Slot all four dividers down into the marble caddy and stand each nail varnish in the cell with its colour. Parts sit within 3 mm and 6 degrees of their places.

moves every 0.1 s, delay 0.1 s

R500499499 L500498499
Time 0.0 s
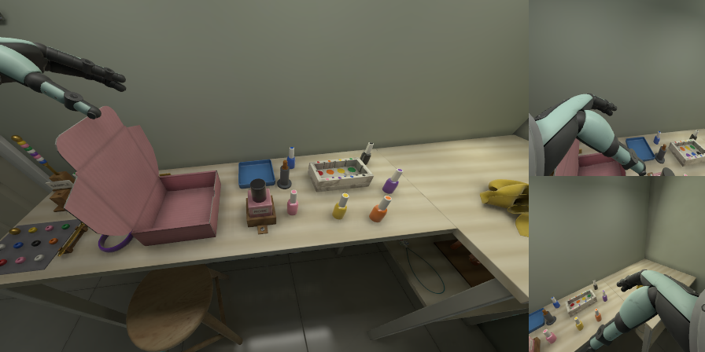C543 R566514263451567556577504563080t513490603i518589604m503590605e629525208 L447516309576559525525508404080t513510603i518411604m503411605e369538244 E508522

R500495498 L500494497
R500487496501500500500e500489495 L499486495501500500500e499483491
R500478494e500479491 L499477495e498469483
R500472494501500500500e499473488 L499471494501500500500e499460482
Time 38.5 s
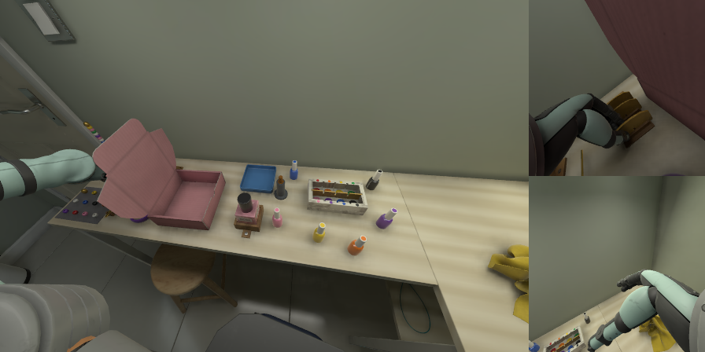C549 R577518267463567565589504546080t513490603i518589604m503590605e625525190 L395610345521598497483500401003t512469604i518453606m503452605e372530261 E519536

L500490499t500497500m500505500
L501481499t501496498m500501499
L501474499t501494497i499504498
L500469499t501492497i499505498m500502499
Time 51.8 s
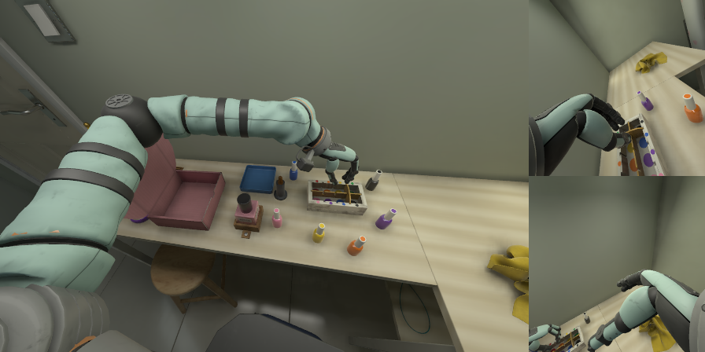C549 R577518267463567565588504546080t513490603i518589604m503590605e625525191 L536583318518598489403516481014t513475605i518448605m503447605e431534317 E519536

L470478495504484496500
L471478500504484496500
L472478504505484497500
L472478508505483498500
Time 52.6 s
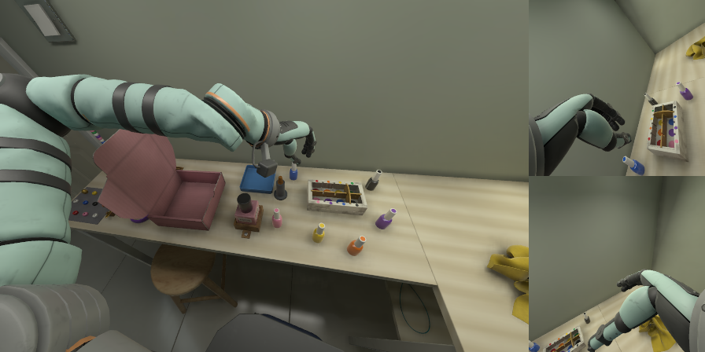C549 R577518267463567565588504546080t513490603i518589604m503590605e625525191 L513565324526595517425531442014t513475605i518448605m503447605e408524307 E519536

L484487514503490500500
L489490510503493500500
L493493506502496500500
L497496502501498500500
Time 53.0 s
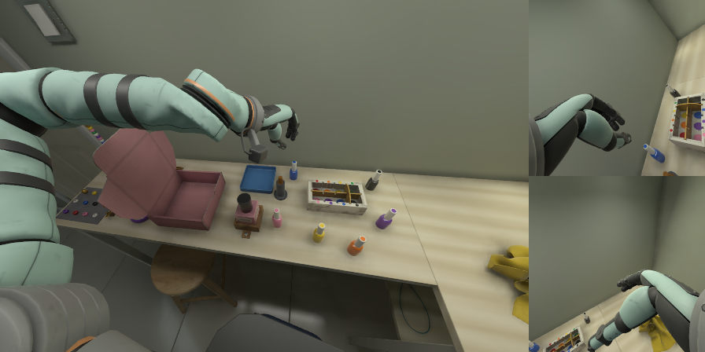C549 R577518267463567565589504546080t513490603i518589604m503590605e625525191 L506560330524594524433534434014t513475605i518448605m503447605e405522304 E519536

L499498500
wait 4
L500499499
hold
hold
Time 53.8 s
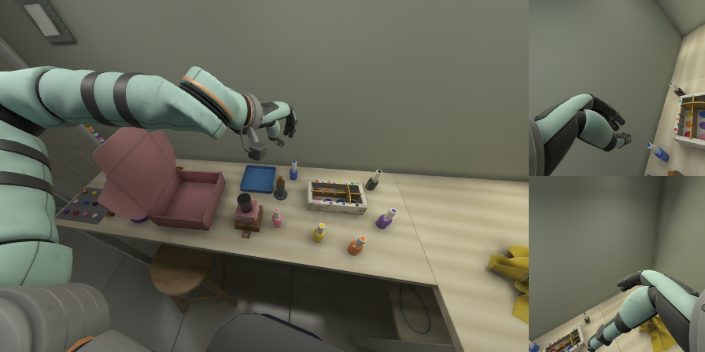C549 R577518267463567565589504546080t513490603i518589604m503590605e625525190 L506560330524594525434534433014t513475605i518448605m503447605e405522304 E519536

hold
L497498501500499500500
L484497509498494501500
L460494520494486502500
L435490527489479502500
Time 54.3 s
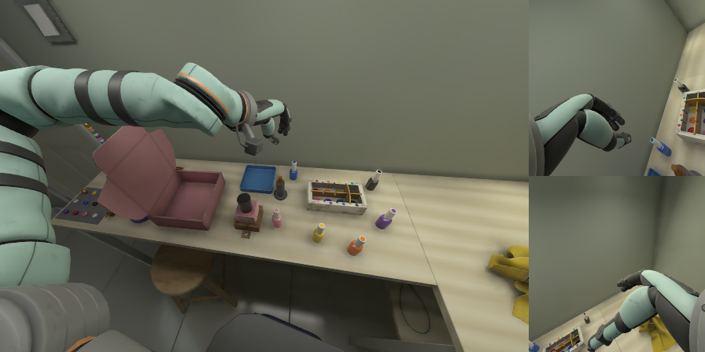C549 R577518267463567565588504546080t513490603i518589604m503590605e625525190 L498559335520595523441530425014t513475605i518448605m503447605e400521300 E519536

L417487525485475502500
L409486515483475500500
L415485503483478497500
L429486494484482495500
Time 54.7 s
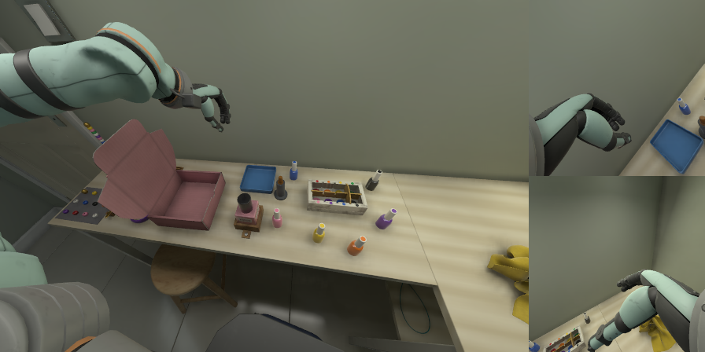C549 R577518267463567565588504546080t513490603i518589604m503590605e625525191 L461554342516599505472510404014t513474605i518448605m503447605e383522280 E519536

L451489491489488496500
L475493493494494498500
L492497497
hold
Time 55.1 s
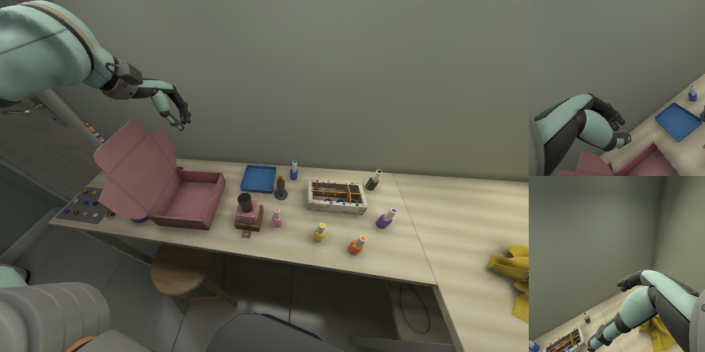C549 R577518267463567565588504546080t513490603i518589604m503590605e625525191 L448551339521598497483500401014t513474605i518448605m503447605e378523271 E519536

hold
hold
hold
L490493501
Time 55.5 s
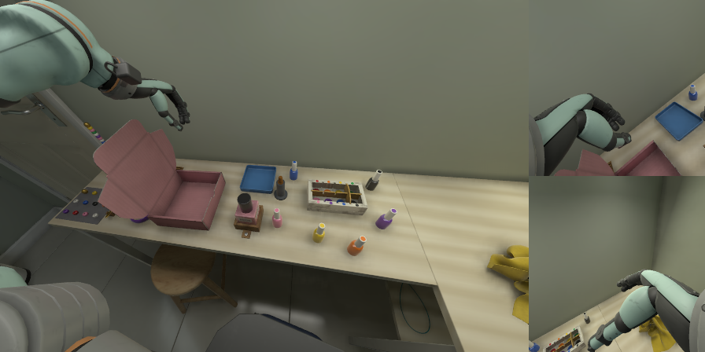C549 R577518267463567565589504546080t513490603i518589604m503590605e625525191 L448551339520598497483500401014t513474605i518448605m503447605e378523271 E519536

L479488505
L467483508
L458479510
L454478511
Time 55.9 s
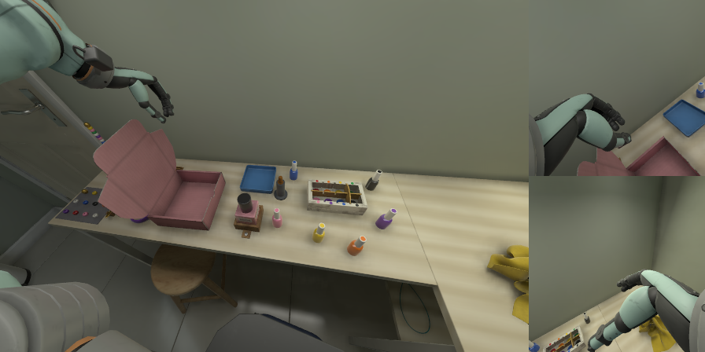C549 R577518267463567565588504546080t513490603i518589604m503590605e625525191 L434545342521598497483500401014t513474605i518448605m503447605e375523266 E519536

L452479511
L450487512500499500500
L451497512
L456510511
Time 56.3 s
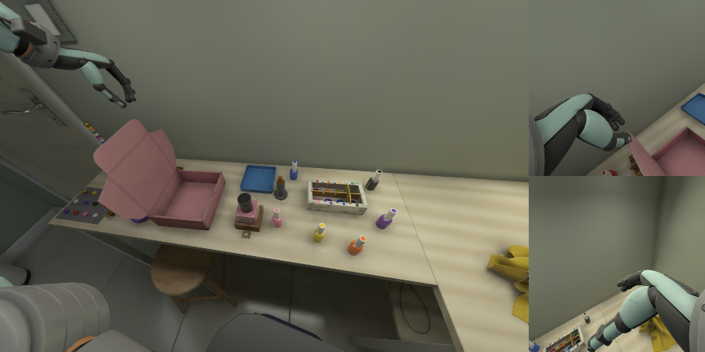C549 R577518267463567565588504546080t513490603i518589604m503590605e625525191 L415540347521598496484500401014t513474605i518448605m503447605e375524263 E519536

L464522509
L476535505e497506493
L485546503e496508492
L489550502
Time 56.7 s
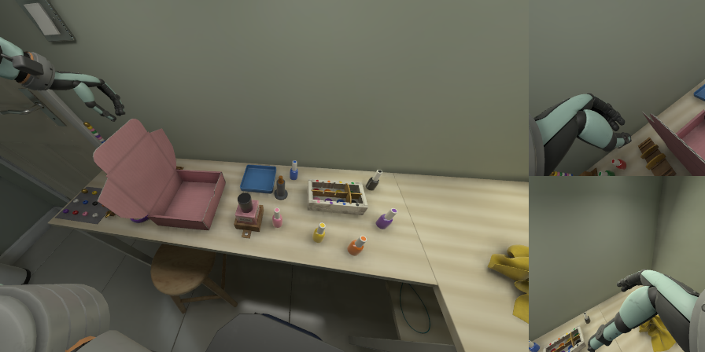C549 R577518267463567565588504546080t513490603i518589604m503590605e625525191 L401555351521598496484500401014t513474605i518448605m503447605e373526259 E519536

L491550501
L492551500
L493551500
L496550500
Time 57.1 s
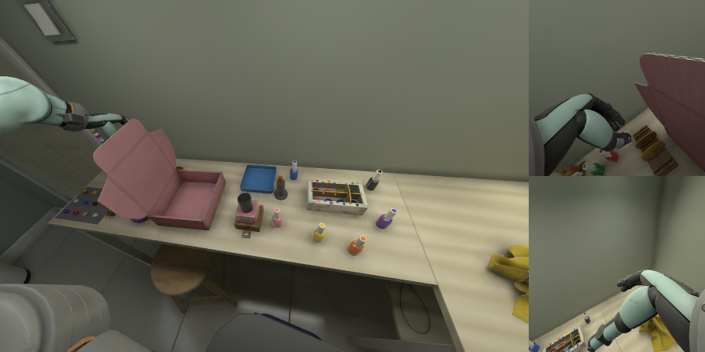C549 R577518267463567565589504546080t513490603i518589604m503590605e625525191 L397579352521598496484500401014t513474605i518448605m503447605e373527259 E519536

L498547500
L499539499
L500531499
L500521499
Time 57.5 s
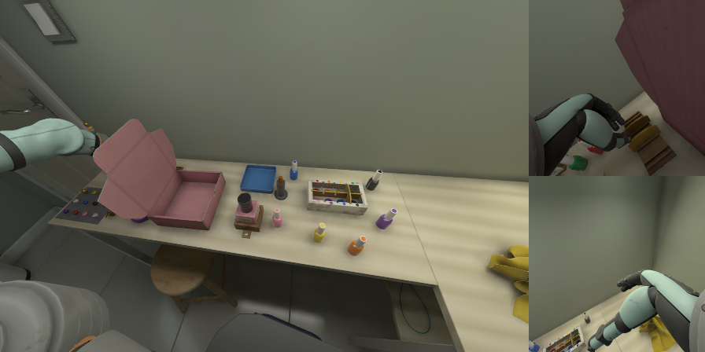C549 R577518267463567565589504546080t513490603i518589604m503590605e625525190 L396597352521598496484500401014t513474605i518448605m503447605e374527264 E519536

L500512499
L501505498
hold
L500498499
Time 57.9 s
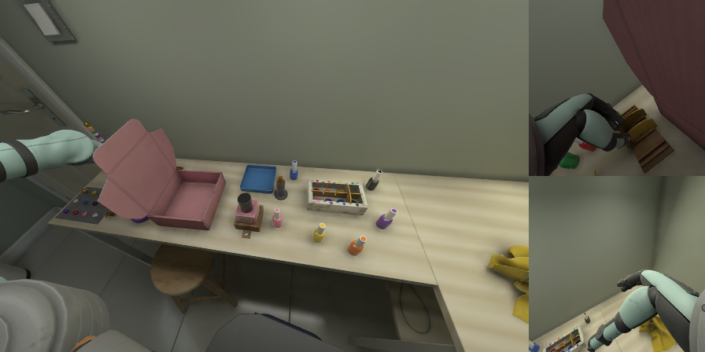C549 R577518267463567565589504546080t513490603i518589604m503590605e625525191 L396601352521598497484500401014t513474605i518448605m503447605e374527265 E519536

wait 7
L501498499
hold
L501498499
hold
hold
L501505500500501500500
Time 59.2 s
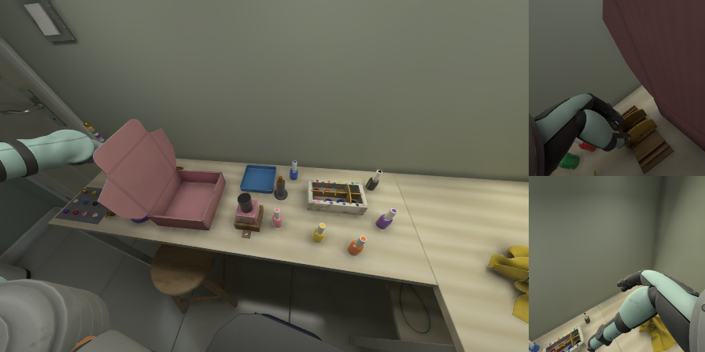C549 R577518267463567565589504546080t513490603i518589604m503590605e625525191 L396601352521598497484500401014t513474605i518448605m503447605e374527265 E519536

L501512501
L500514500
L500513500
L500511499
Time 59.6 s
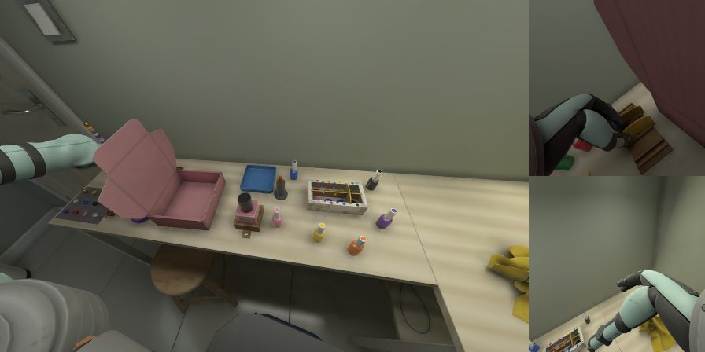C549 R577518267463567565589504546080t513490603i518589604m503590605e625525190 L396607353521598496483500401014t513474605i518448605m503447605e375528269 E519536

L500507499
hold
hold
L501499499500501500500m500498501
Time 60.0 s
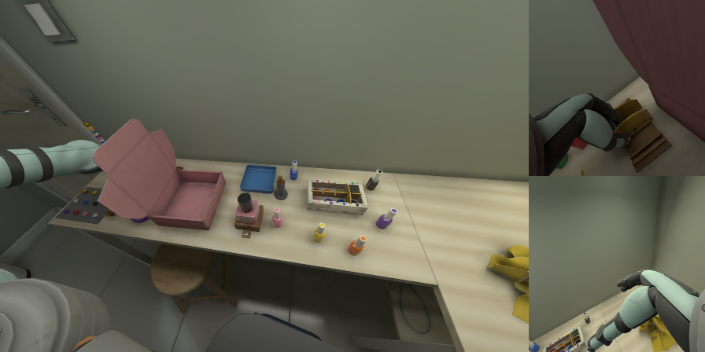C549 R577518267463567565589504546080t513490603i518589604m503590605e625525191 L396610353521598496483500401014t513474605i518448605m503449605e375528270 E519536

hold
L500499500
Lm501497501
hold
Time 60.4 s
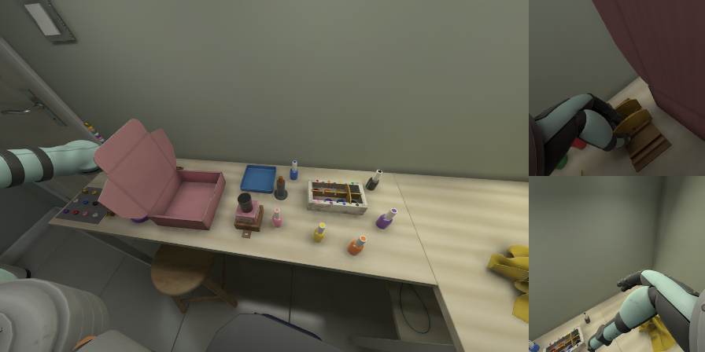C549 R577518267463567565589504546080t513490603i518589604m503590605e625525191 L396610353521598496483500402014t513475605i518448605m503449605e376528270 E519536

Lt500496500i500503500m500501501
Lt500494500i500505500m500504501
Lt500494500i500505500m500505500
Lt500494500i500505500m500506500
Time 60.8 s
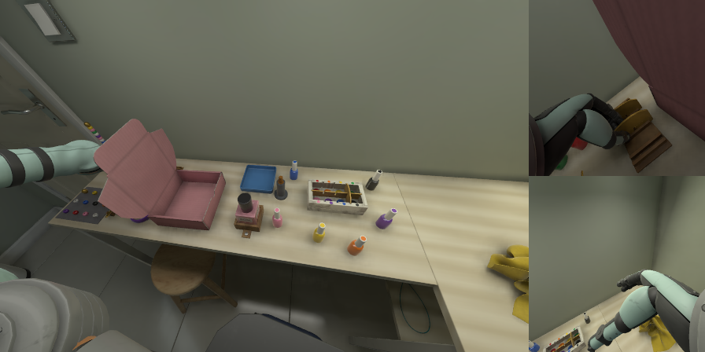C549 R577518267463567565589504546080t513490603i518589604m503590605e625525190 L396610353521598496482500402005t513470605i518452605m504452606e376528270 E519536

Lt500494500i500505500m500506500
Lt500498500i500506500m500505500
Lt500496498i500502499m500501499
Lt500493497i500502498m500501498
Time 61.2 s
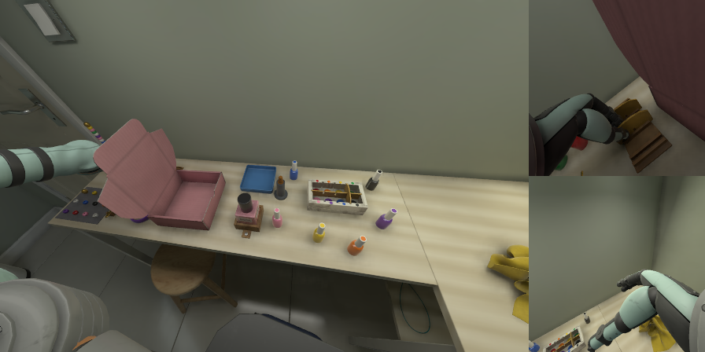C549 R577518267463567565589504546080t513490603i518589604m503590605e625525191 L396610353521598496482500402000t513469605i518456606m504456606e376528270 E519536

L501497499
L501489499t500491498i499504499m500504499
L500481499i499505499
L500474498
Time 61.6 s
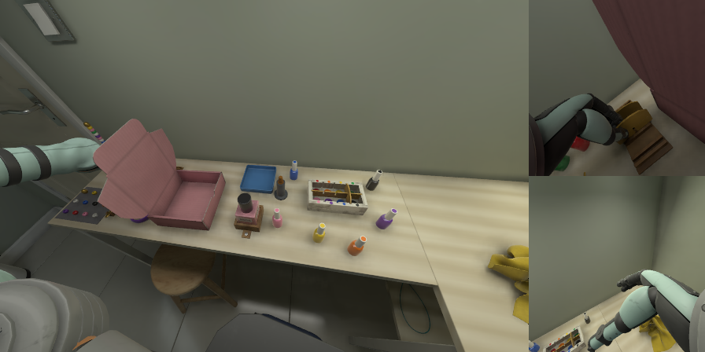C549 R577518267463567565589504546080t513490603i518589604m503590605e625525190 L396606353521598496483500402000t513467605i518454606m503455606e375528268 E519536

L501468498
L501459499e496499485
L501452499e496501486
L500449499
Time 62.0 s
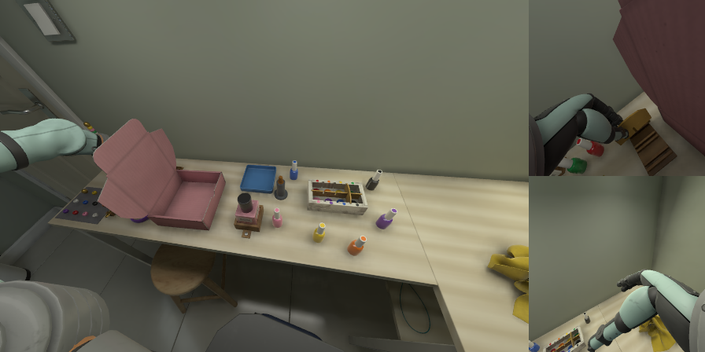C549 R577518267463567565589504546080t513490603i518589604m503590605e625525190 L397592353521598496483500402000t513467605i517455606m503456606e374527263 E519536

L500447499
L501447499
L501447499
L501448499
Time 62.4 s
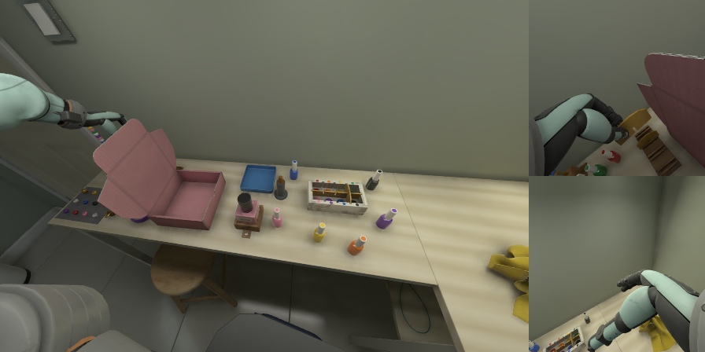C549 R577518267463567565589504546080t513490603i518589604m503590605e625525191 L397569353521598496483500402000t513467605i517455606m503456606e373526259 E519536

L501448498
L501448498
L503448497500501500500
L507452493500502500500
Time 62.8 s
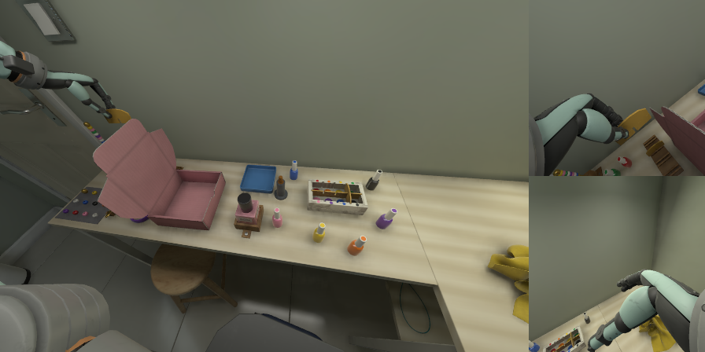C549 R577518267463567565589504546080t513490603i518589604m503590605e625525190 L397543352521598496482500402000t513467605i517455606m503456606e374524262 E519536

L510458490500503500500
L510469489500504500500
L509481490500503500500
L505491494500502500500
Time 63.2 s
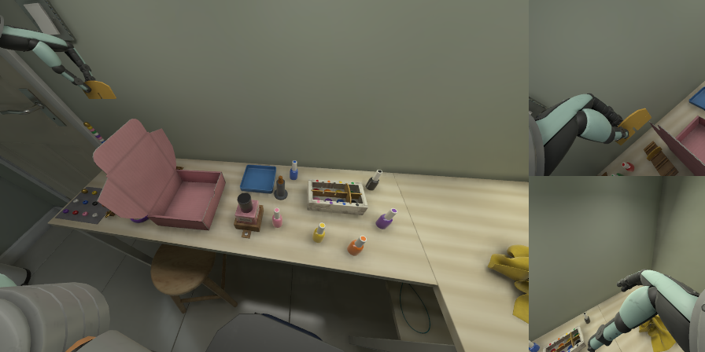C549 R577518267463567565589504546080t513490603i518589604m503590605e625525190 L401530348520598495478500403000t513467605i517455606m503456606e375523265 E519536

hold
hold
hold
hold
L508496491500503500500
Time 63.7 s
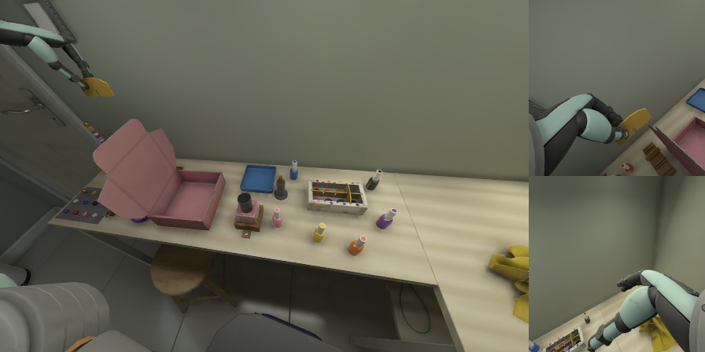C549 R577518267463567565589504546080t513490603i518589604m503590605e625525190 L402530348521598495477500403000t513467605i517455606m503456606e375523265 E519536

L518495483500506500500
L528494475501509500500e496506494
L535494469500512500500e497504494
L540497468500513500500e498502494
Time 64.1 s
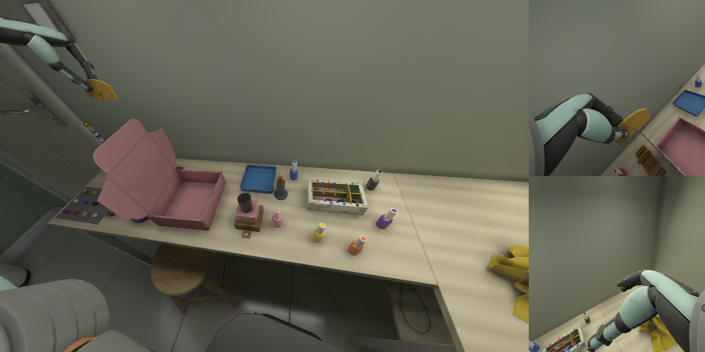C549 R577518267463567565589504546080t513490603i518589604m503590605e625525191 L413528338519598493464501407000t513467605i517455606m503456606e374524262 E519536

L543502469500514499500
L544507471499515499500
L544513473499515500500
L544517476500514499500
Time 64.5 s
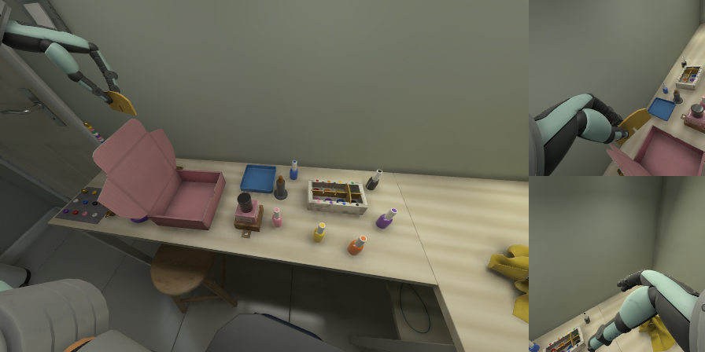C549 R577518267463567565589504546080t513490603i518589604m503590605e625525191 L432532326517598489445500416000t513467605i517455606m503456606e373525260 E519536

L544519478499514499500
L545519480499515499500
L546520483500515499500
L547521486500515500500
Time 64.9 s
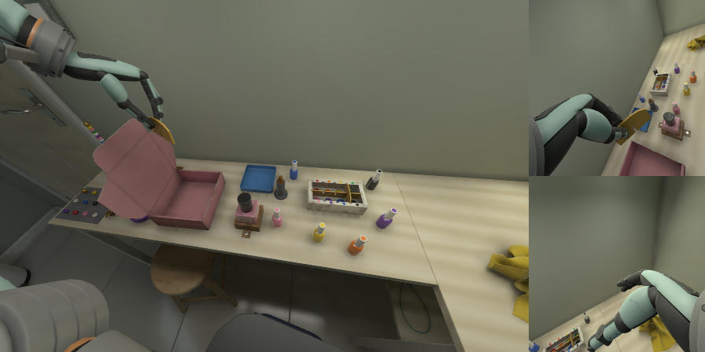C549 R577518267463567565589504546080t513490603i518589604m503590605e625525191 L452541318514598486428500430000t513467605i517455606m503456606e375523264 E519536

L548521487500515500500
L548520490500515499500
L548520492500515499500
L549521495500514499500e527492540
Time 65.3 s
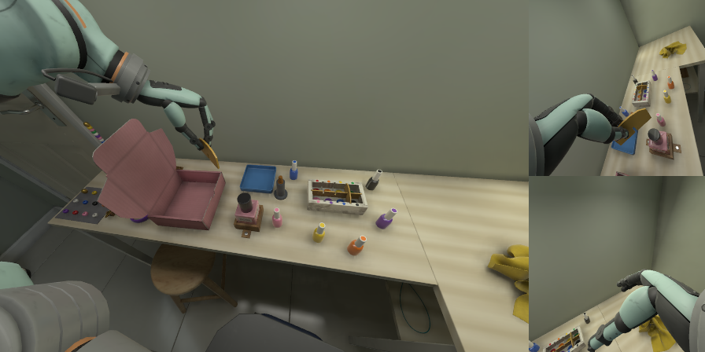C549 R577518267463567565589504546080t513490603i518589604m503590605e625525190 L472550313510598483414500448000t513467605i517455606m503456606e382521279 E519536

L549521497500514499500
L549520500500514499500
L549521502500514499500
L549520505500514499500
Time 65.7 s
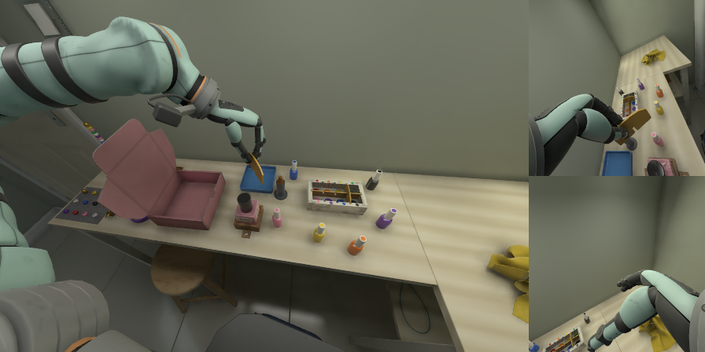C549 R577518267463567565589504546080t513490603i518589604m503590605e625525190 L494560314506598480405500468000t513467605i517455606m503456606e398519297 E519536

L549520507500514499500
L549520509501514499500
L548520511501514499500
L547519513501513500500
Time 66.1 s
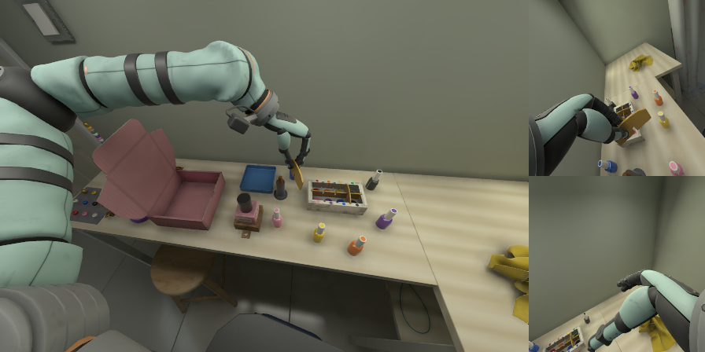C549 R577518267463567565589504546080t513490603i518589604m503590605e625525190 L515569318502598479401500489000t513467605i517455606m503456606e419525312 E519536

L546520514501512500500e554520519
L545522516500512499500e554522514
L543525517500511499500m500504497
L537530516501510499500
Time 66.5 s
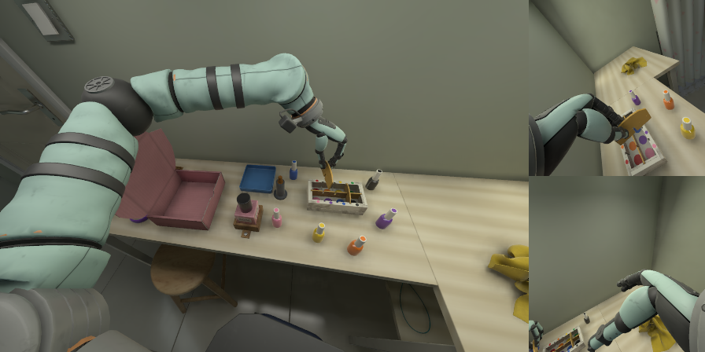C549 R577518267463567565589504546080t513490603i518589604m503590605e624525190 L534579325498598478400499508000t513467605i517455606m503456606e442534318 E519536

L530533513501508499500
L518532508501505499500
L507529504
L502522501
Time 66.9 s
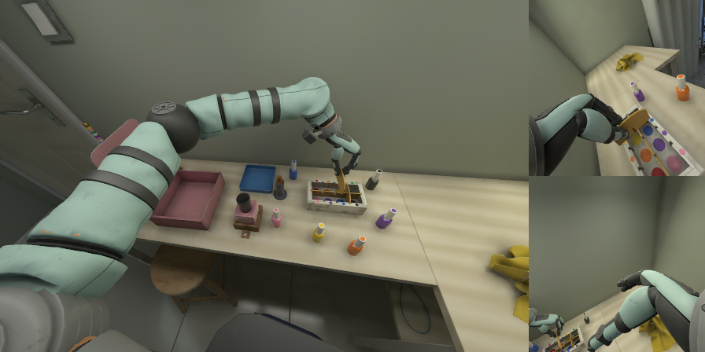C549 R577518266463567565589504546080t513490603i518589604m503590605e624525190 L543593329496598479401500516000t513467605i517455606m503456605e454545319 E519536

L500514500
L499506499
hold
hold
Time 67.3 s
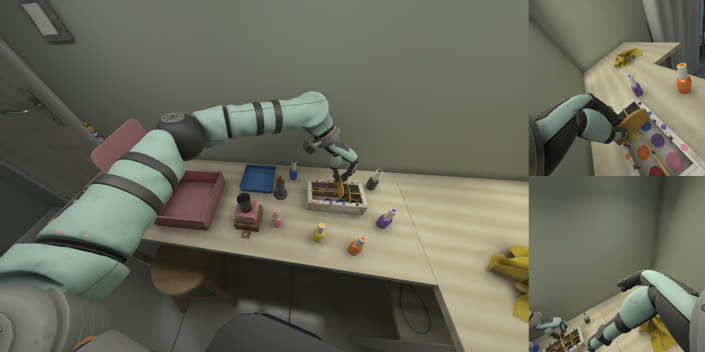C549 R577518266463567565589504546080t513490603i518589604m503590605e624525190 L544597329497598480401500516000t513467605i517455606m503456605e454548319 E519536

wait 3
L498499500
L497499500m501503499
hold
hold
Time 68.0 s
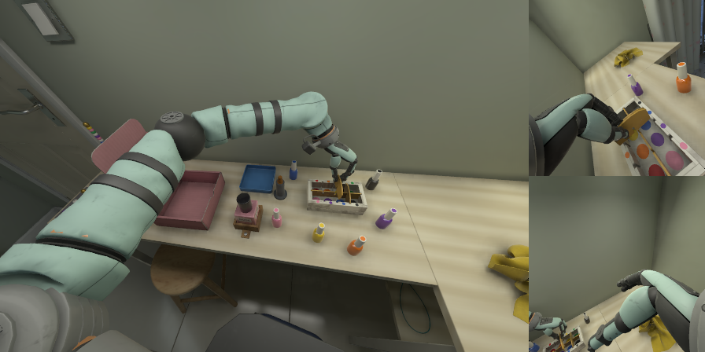C549 R577518266463567565589504546080t513490603i518589604m503590605e625525190 L543597329497598480401500516000t513467605i517455606m504456606e454548319 E519536

hold
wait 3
L498499499499502498500
L498501498498504496500
L498502498498504496500
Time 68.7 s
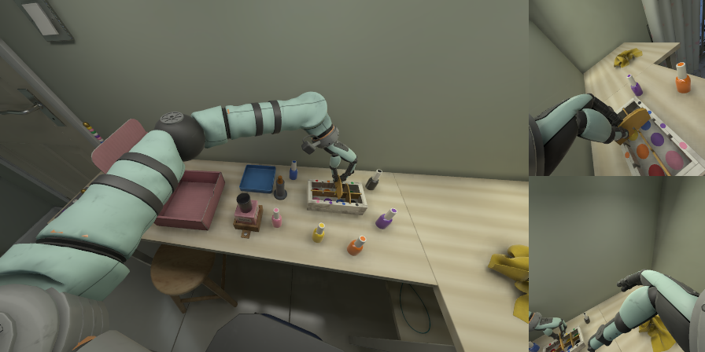C549 R577518266463567565588504546080t513490603i518589604m503590605e624525190 L543597329498598479402502518000t513467605i517455606m504456606e454550319 E519536

L497502499498504496500
L498501499498503497500
L499500498498502498500
L498501498
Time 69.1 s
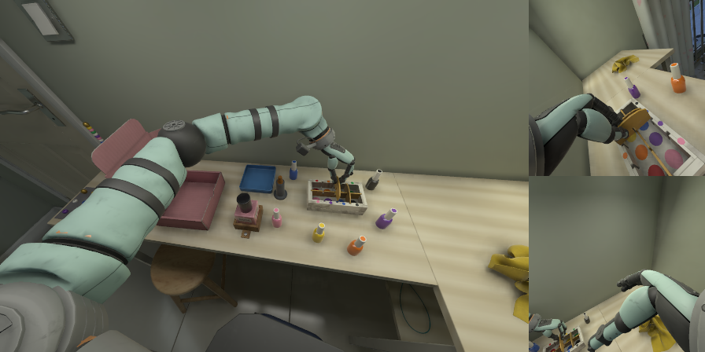C549 R577518266463567565589504546080t513490603i518589604m503590605e625525190 L543599329502597476403508523000t513467605i517455606m504456606e453553318 E519536

L498501499
L499501500
L499501500
L498500499
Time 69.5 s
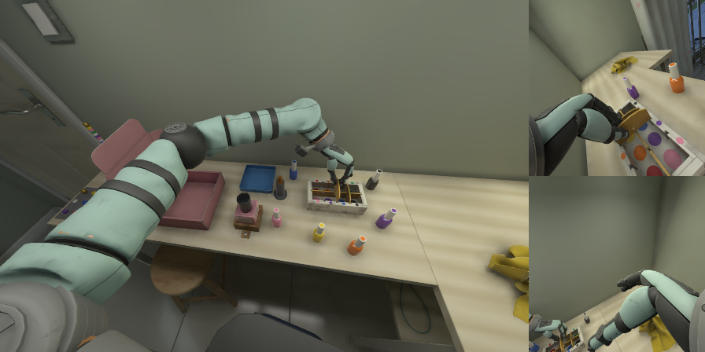C549 R577518266463567565588504546080t513490603i518589604m503590605e625525190 L543600329502597475403508523000t513467605i517455606m504456606e453554318 E519536

L498500498
L499500499
L499500501
L499500500
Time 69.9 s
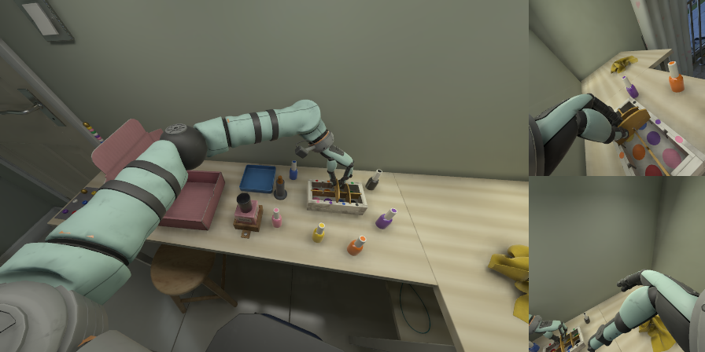C549 R577518266463567565589504546080t513490603i518589604m503590605e625525190 L543601328502597475403508523000t513467605i517455606m504456606e453554318 E519536

L499500498
L499500498
hold
hold
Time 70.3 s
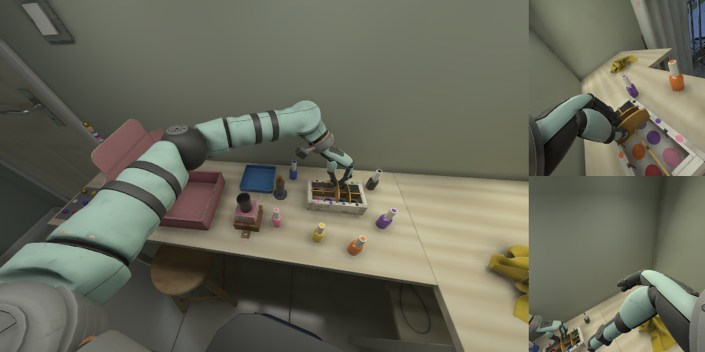C549 R577518266463567565589504546080t513490603i518589604m503590605e625525190 L543601329502597475403508523000t513467605i517455606m504456606e453555318 E519536

hold
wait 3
L498504499e502501499
L498509499500500499500e503505499
L499510499e503508499
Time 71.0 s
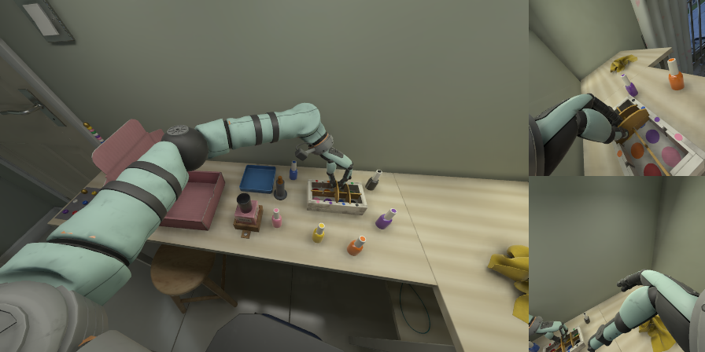C549 R577518267463567565589504546080t513490603i518589604m503590605e625525190 L543604329503597475403509523000t513467605i517455606m504456606e454556318 E519536

L499509499
hold
L499500499
hold
